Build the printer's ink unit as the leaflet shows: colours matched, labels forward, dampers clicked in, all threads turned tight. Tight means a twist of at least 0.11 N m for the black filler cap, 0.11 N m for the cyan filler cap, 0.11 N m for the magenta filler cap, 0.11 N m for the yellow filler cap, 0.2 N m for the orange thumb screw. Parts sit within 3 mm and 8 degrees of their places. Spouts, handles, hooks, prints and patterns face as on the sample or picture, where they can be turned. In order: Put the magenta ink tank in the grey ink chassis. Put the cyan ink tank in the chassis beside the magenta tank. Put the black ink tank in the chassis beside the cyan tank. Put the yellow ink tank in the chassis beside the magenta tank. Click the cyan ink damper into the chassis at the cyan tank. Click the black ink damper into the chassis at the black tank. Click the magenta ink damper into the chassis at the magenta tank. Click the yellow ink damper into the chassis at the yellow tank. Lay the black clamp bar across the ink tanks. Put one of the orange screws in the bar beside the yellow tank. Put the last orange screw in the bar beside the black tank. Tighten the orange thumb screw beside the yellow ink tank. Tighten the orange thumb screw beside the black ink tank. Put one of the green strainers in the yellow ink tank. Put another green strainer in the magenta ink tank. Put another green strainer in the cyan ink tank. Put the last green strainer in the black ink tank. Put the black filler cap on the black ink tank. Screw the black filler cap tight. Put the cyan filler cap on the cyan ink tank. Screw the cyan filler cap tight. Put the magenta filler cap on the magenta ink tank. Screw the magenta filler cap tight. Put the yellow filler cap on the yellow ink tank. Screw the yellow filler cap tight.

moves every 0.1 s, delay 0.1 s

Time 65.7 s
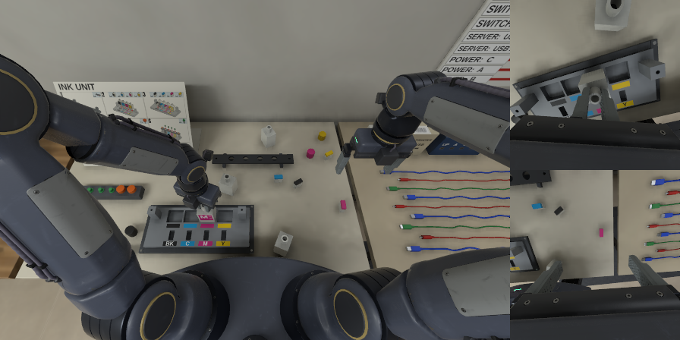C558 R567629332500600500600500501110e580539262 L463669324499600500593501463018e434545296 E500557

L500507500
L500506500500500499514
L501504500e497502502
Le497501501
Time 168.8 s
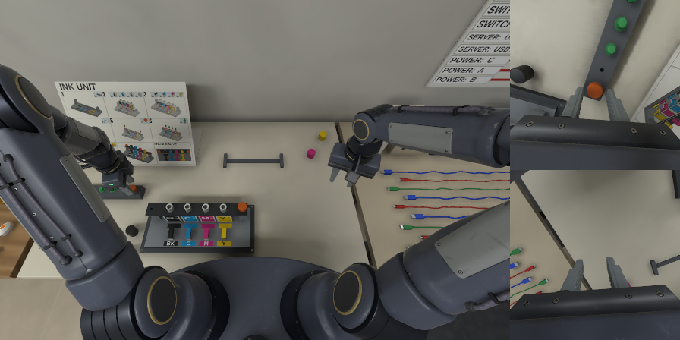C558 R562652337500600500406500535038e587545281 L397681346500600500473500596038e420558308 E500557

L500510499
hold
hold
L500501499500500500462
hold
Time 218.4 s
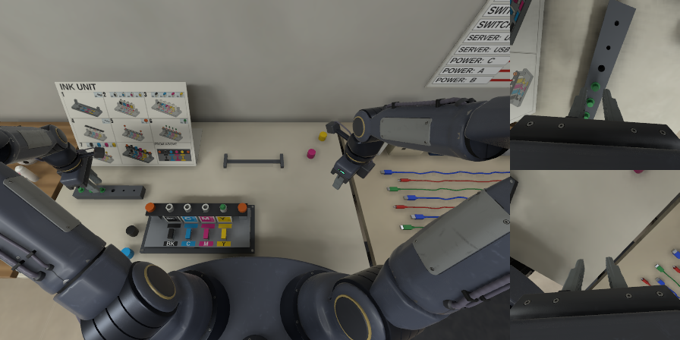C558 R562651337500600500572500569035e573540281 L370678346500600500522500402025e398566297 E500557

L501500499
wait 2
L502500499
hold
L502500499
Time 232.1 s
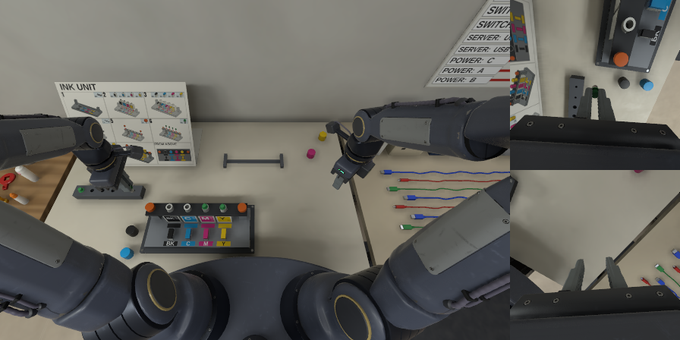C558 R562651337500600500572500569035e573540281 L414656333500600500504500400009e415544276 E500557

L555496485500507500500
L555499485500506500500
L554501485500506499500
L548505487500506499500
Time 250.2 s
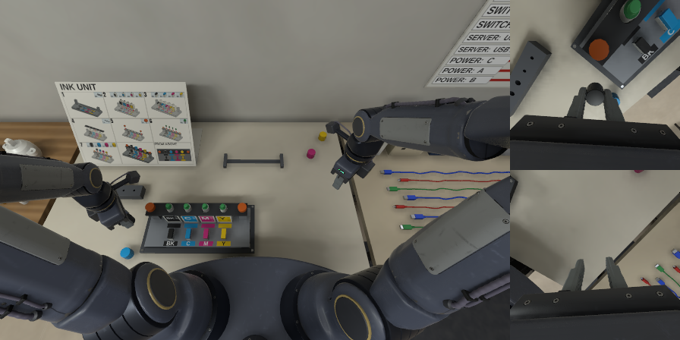C558 R562651337500600500572500569035e573540282 L412665315499600500563500423028e417542272 E500557

L543473514500482499500
L545481515500482499500
L544491515500483499500
L538502513500485500500
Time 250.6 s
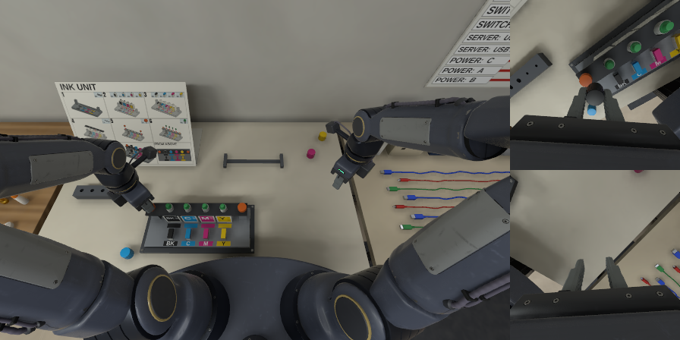C558 R562651337500600500572500569035e572540282 L430656322500600500580500441028e420540270 E500557

L525511508501489500500
L513514504501489500500
L503510500500473499500
L500504499500454499500
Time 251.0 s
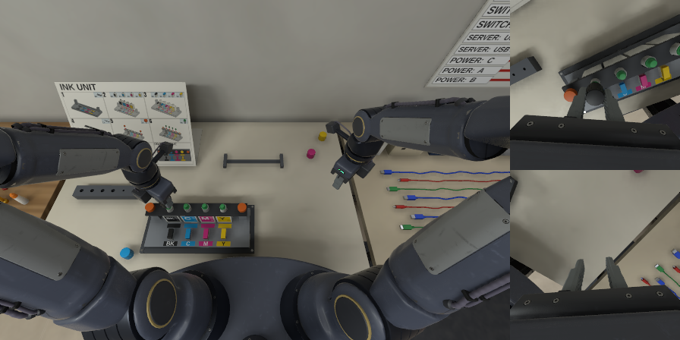C558 R562651337500600500572500569035e572540281 L437660324500600500592500462028e421542277 E500557

L500501499500444500500
L500501499500442500500
L500501499500441500500
L500501499501442500500
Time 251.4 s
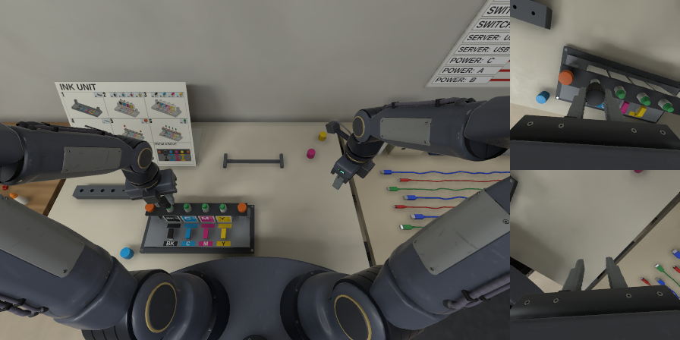C558 R562651337500600500572500569035e572540281 L436661324500600500591500541028e423541278 E500557

L500500499500441500500
L500500499500441500500
L500501499500442500500
L500501499500441500500
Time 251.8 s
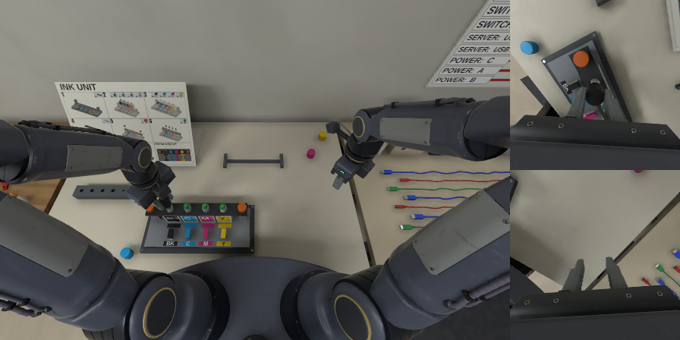C558 R562651337500600500572500569035e572540281 L437660324500600500531500595028e426540278 E500557

L500501499500441500500
L500501500500441500500
L500501499500442500500
L500500499500441500500
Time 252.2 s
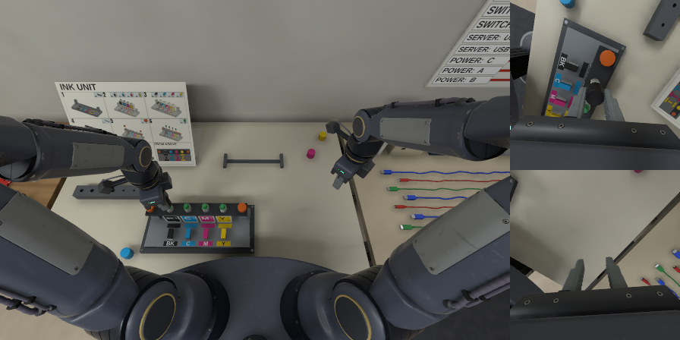C558 R562651337500600500572500569035e572540281 L436661324500600500450500587028e429539278 E500557

L500500499500441501500
L500501499500443501500
L501501499500451500500e517497502
L501502498500457500500e532496504
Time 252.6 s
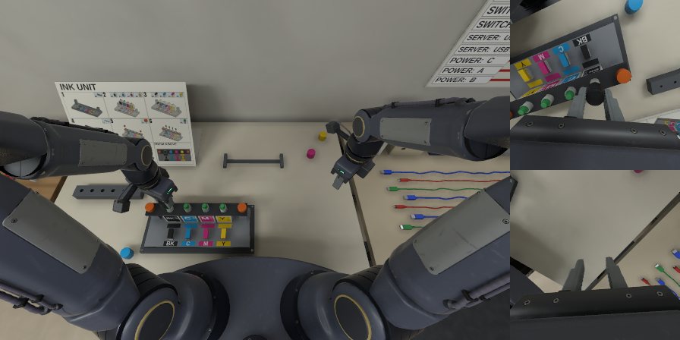C558 R562651337500600500572500569035e573540281 L437660324500600499403500525028e434538279 E500557

L500501499500461500500
L500501499500455500500
L499501499500450500500
L500500501501464501500e563509514
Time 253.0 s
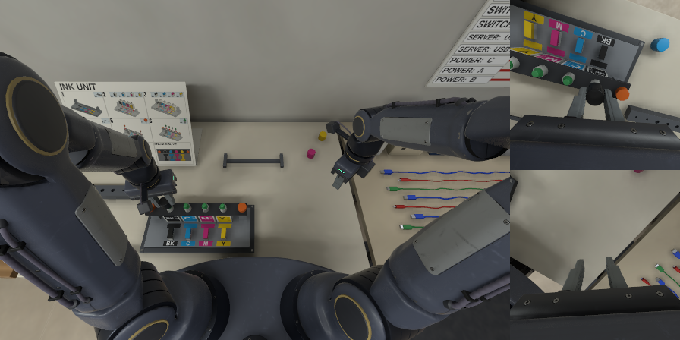C558 R562651337500600500572500569035e573539281 L437660324500600499408500462028e458538285 E500557

L500500501501485501500
hold
hold
hold
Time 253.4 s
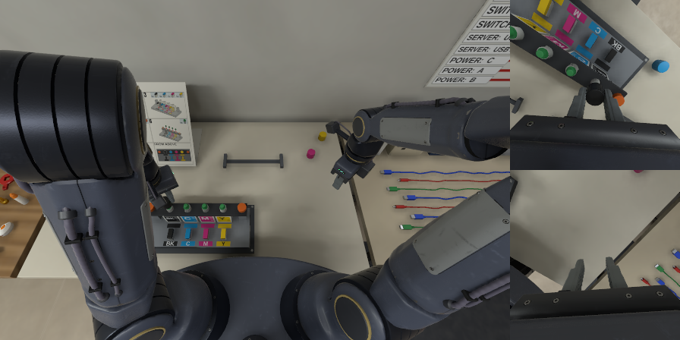C558 R562651337500600500572500569035e572540281 L437660324500600500414500450028e465540286 E500557

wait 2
L500503500e505502503
L500505501e507504506
L500506500e505504506
L500506499e503503505
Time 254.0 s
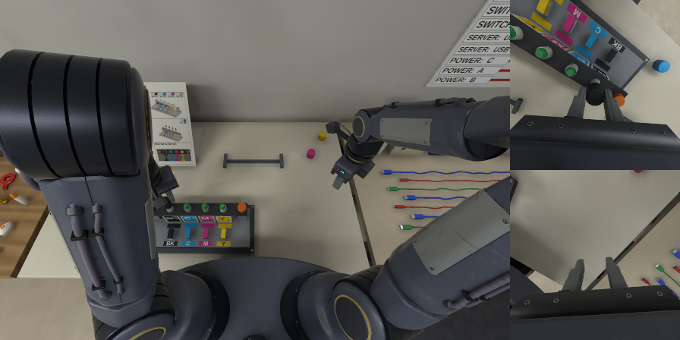C558 R562652337500600500572500569035e572540281 L437662324500600500413499450028e467541288 E500557

L500507499e502503505
L499507499e502503506
L499507499e502503506
L500507499e501503505
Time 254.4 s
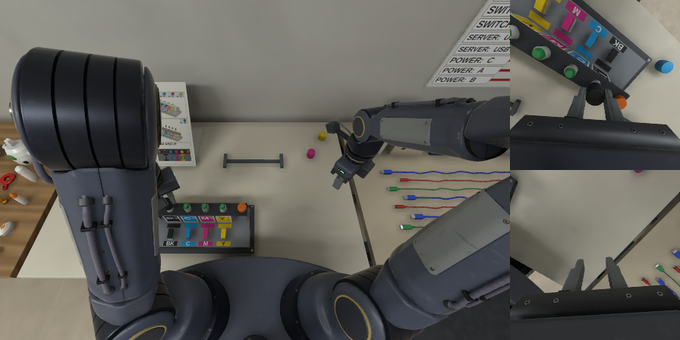C558 R562651337500600500572500569035e572540281 L436664324500600500413500450028e468543291 E500557

L500507499e501503505
L500506499e501503505
L500501499e499499499
Le498499498
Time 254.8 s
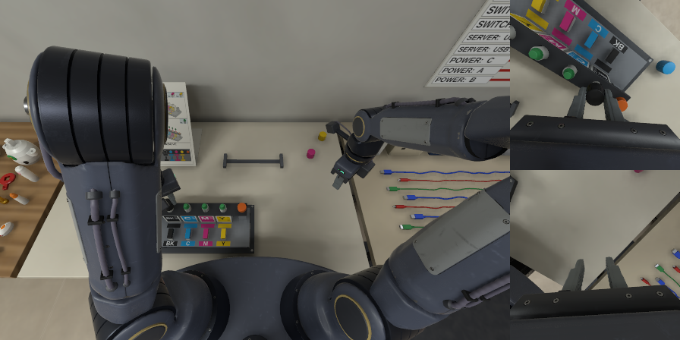C558 R562652337500600500572500569035e572540282 L436665325499600500413499450028e468543292 E500557

hold
hold
hold
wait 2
L499500499e504501499
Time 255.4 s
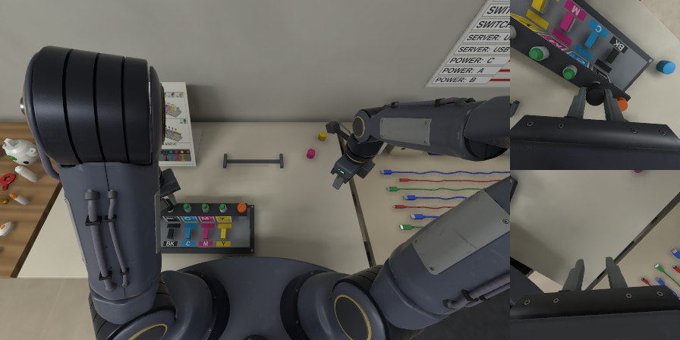C558 R562652337500600500572500569035e572540281 L437665324500600500413500450028e468543292 E500557

Le505501499
hold
hold
L500504499e503502502
